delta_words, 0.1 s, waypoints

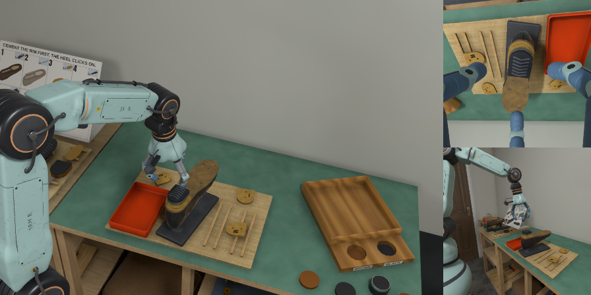R -70 865 937, 12 99 12, -62 -2 78, 77, tips 0 -46 146, 40 23 147, -40 23 147. Base. Camera 1141, 4 63 77, 100 -7 0

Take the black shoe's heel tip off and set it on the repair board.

R left 6 down 16 away 1 tipnear 7 cw 7 tipleft 6 open 1t500501499i500501500m500501500 B500500500
